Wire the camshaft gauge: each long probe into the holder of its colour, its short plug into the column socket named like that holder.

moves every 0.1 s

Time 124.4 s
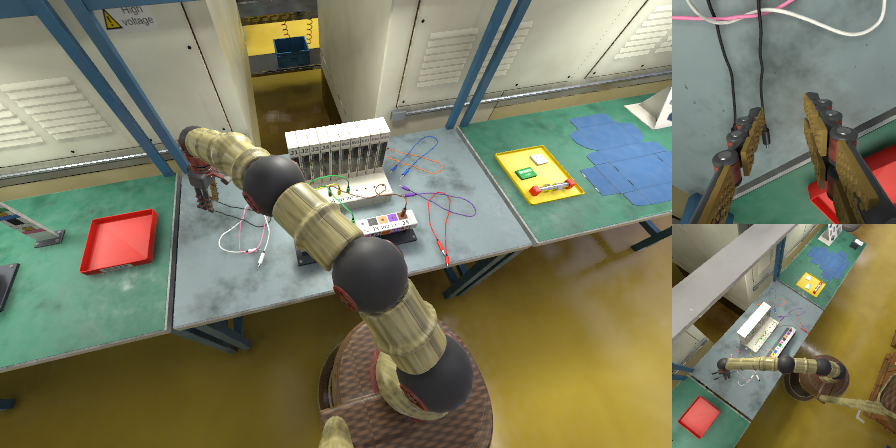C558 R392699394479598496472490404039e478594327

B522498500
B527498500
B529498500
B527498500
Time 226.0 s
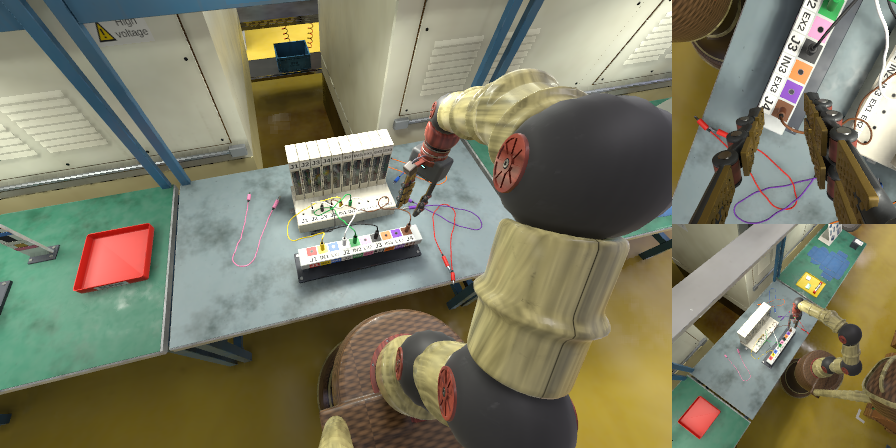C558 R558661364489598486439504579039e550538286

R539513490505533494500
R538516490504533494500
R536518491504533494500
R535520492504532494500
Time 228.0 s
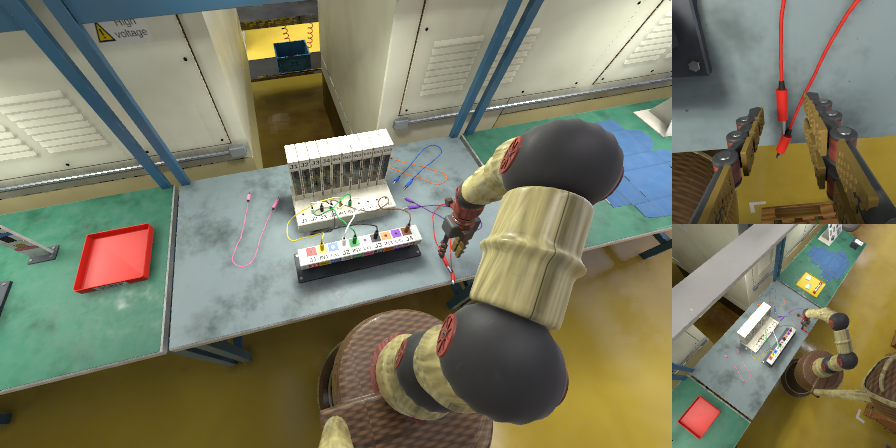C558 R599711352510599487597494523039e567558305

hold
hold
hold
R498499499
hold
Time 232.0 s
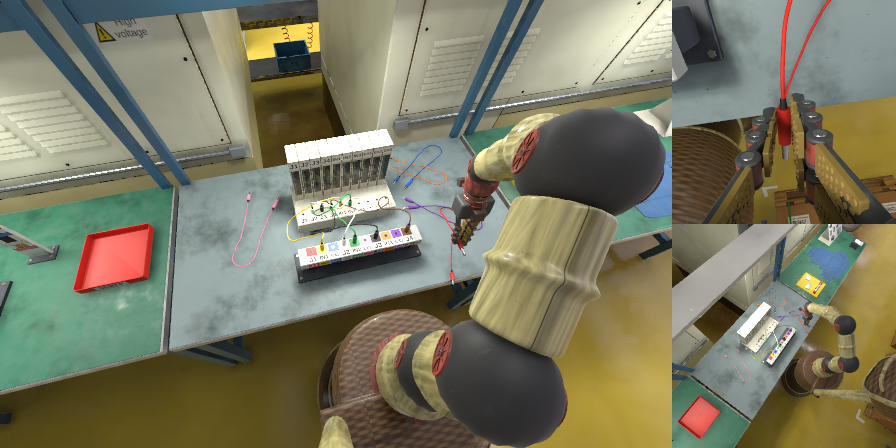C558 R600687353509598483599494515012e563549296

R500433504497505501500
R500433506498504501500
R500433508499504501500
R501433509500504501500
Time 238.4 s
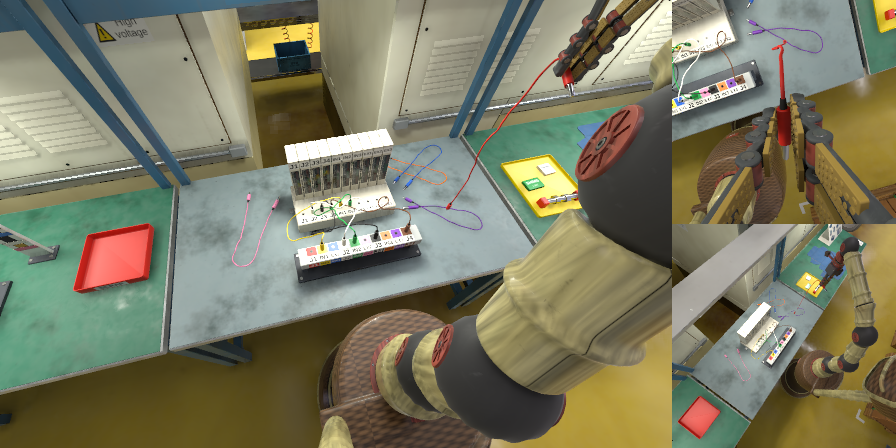C558 R602562368501600509600500495012e555527275

hold
hold
hold
hold
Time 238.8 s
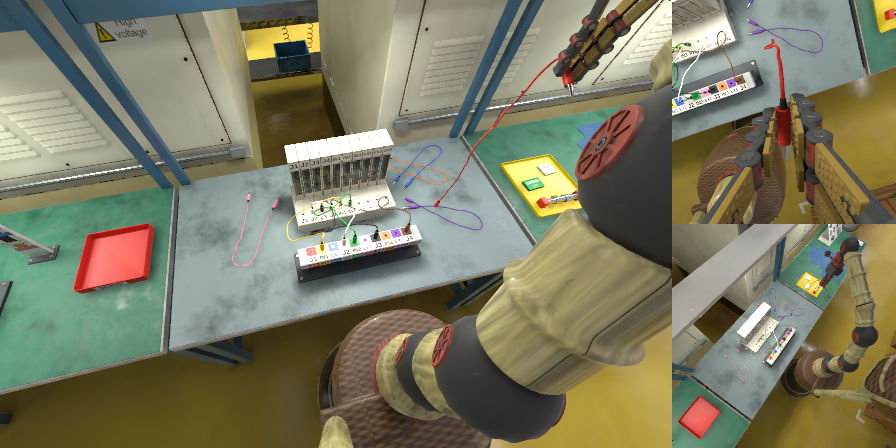C558 R602562368501600509600500495012e555527275

hold
hold
hold
hold
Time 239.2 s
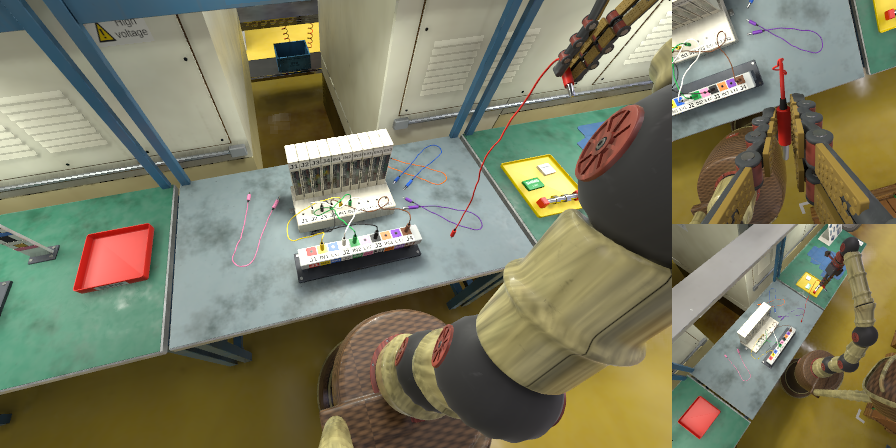C558 R602562368501600509600500495012e555527275

hold
hold
hold
hold
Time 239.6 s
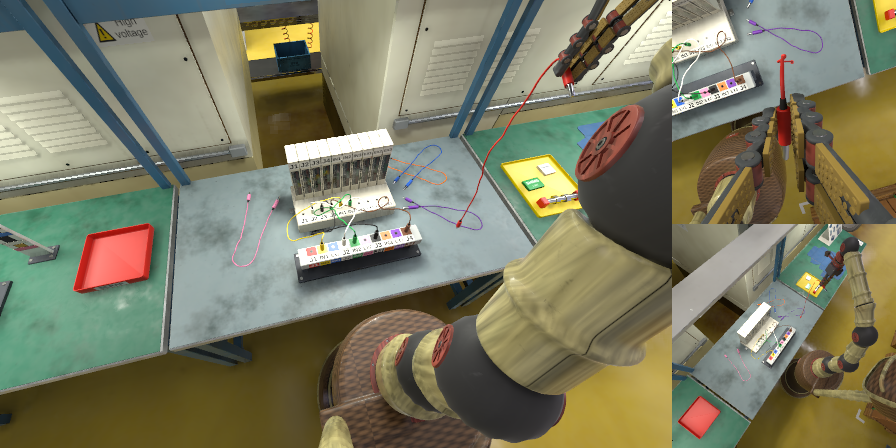C558 R602562368501600509600500495012e555527275

hold
hold
hold
hold
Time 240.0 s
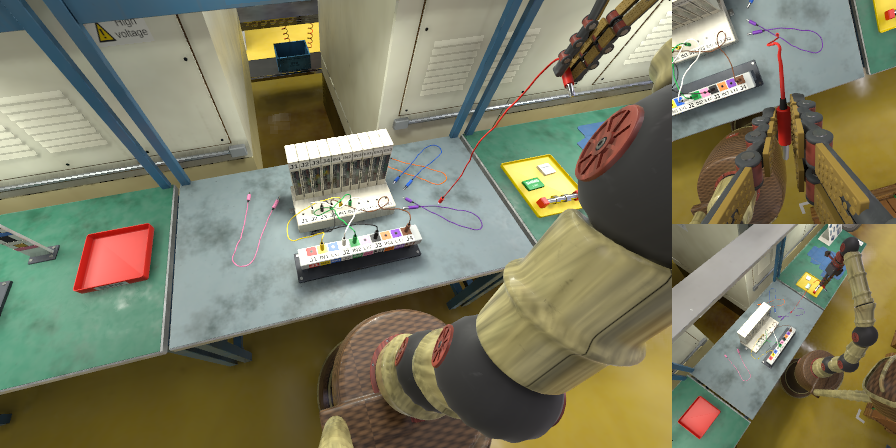C558 R602562368501600509600500495012e555527275

hold
hold
hold
hold
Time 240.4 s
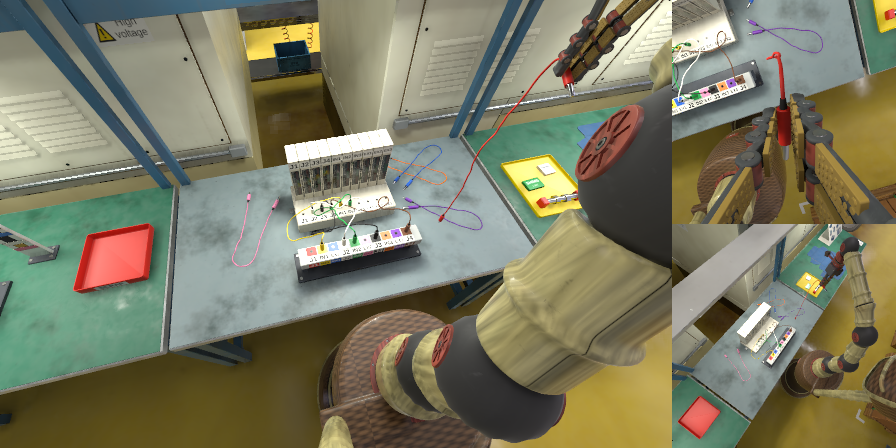C558 R602562368501600509600500495012e555527275

hold
hold
hold
hold
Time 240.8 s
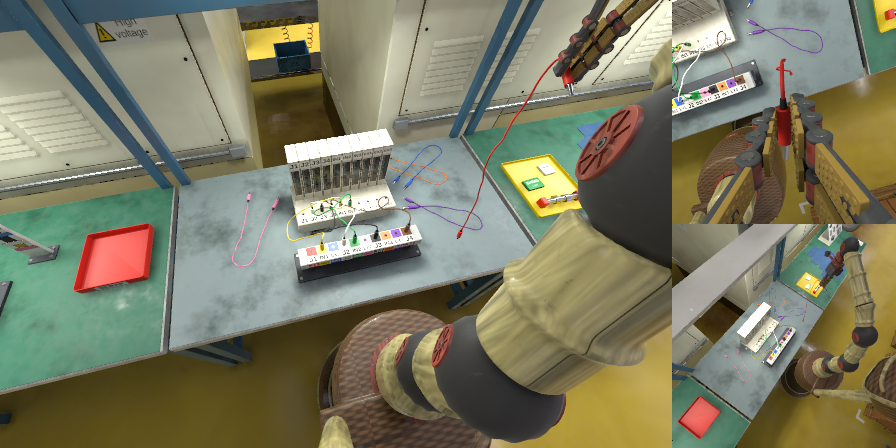C558 R602562368501600509600500495012e555527275

hold
hold
hold
hold
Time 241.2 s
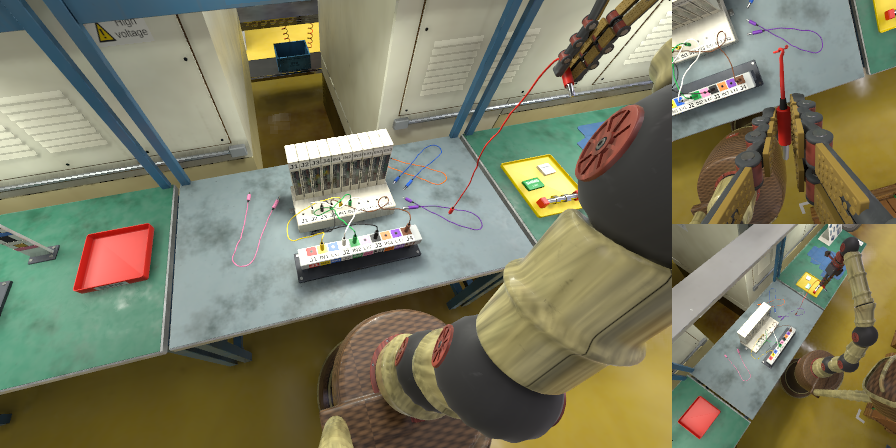C558 R602562368501600509600500495012e555527275

hold
hold
hold
hold
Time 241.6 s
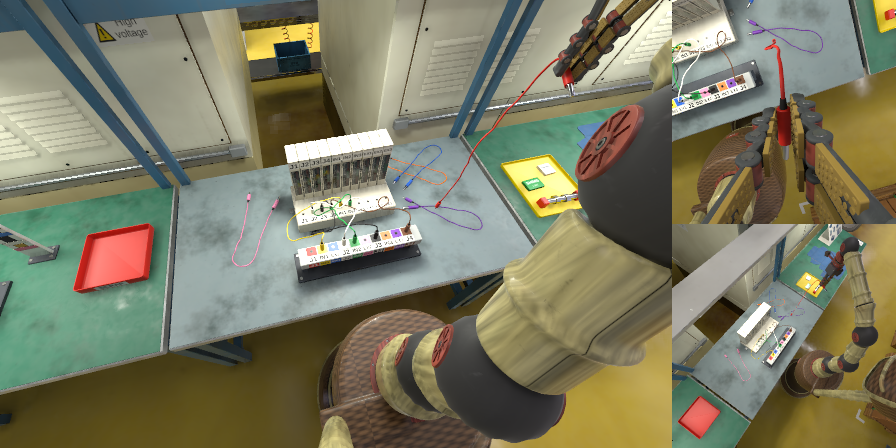C558 R602562368501600509600500495012e555527275

hold
hold
hold
hold
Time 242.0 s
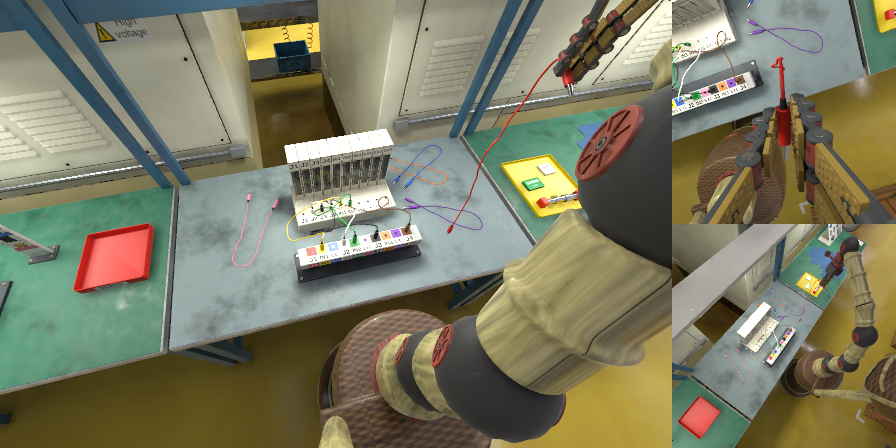C558 R602562368501600509600500495012e555527275

hold
hold
hold
hold
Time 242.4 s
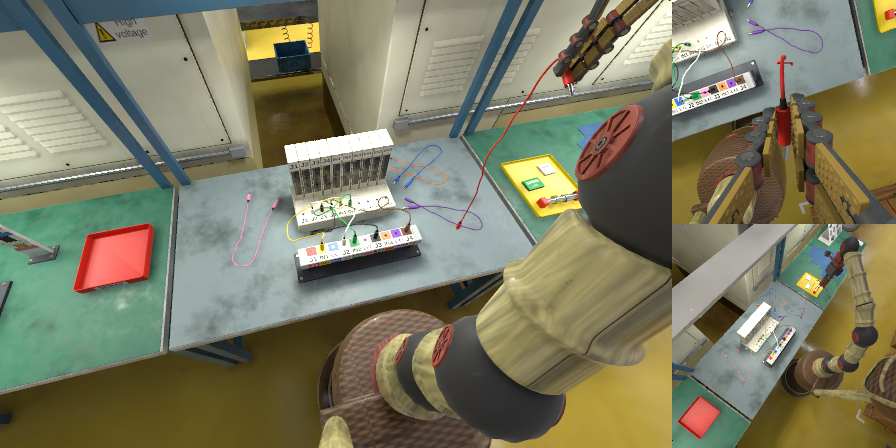C558 R602562368501600509600500495012e555527275

hold
hold
hold
hold
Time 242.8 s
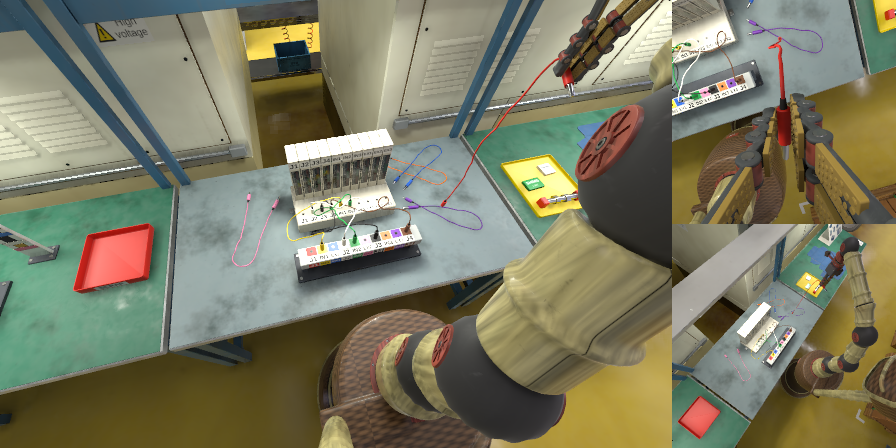C558 R602562368501600509600500495012e555527275

hold
hold
hold
hold
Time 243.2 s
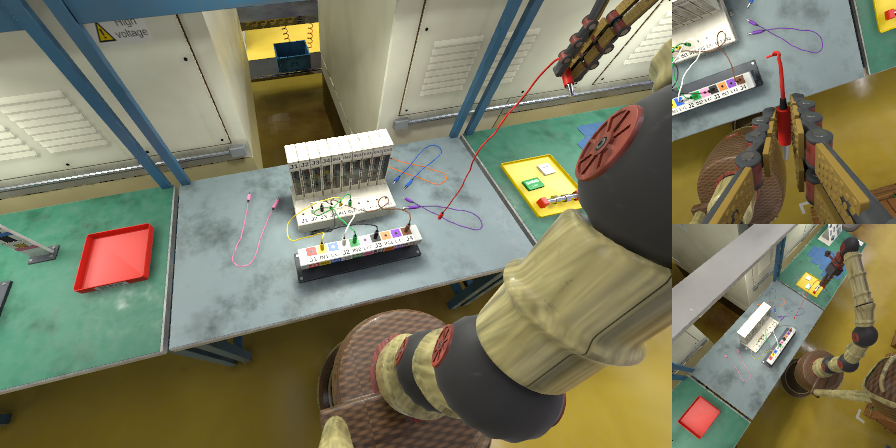C558 R602562368501600509600500495012e555527275

hold
hold
hold
hold
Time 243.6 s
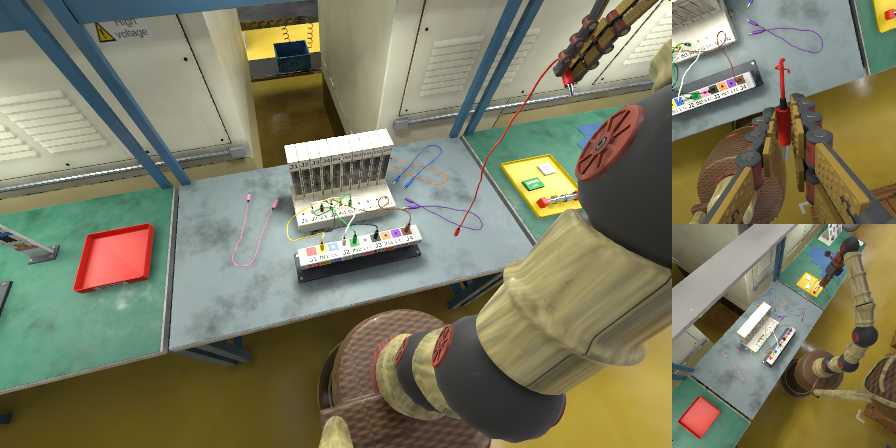C558 R602562368501600509600500495012e555527275

hold
hold
hold
hold
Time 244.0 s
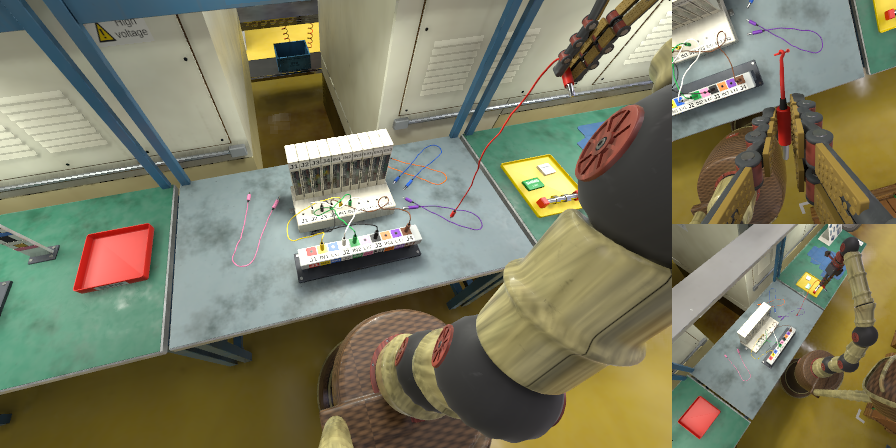C558 R602562368501600509600500495012e555527275

hold
hold
hold
hold
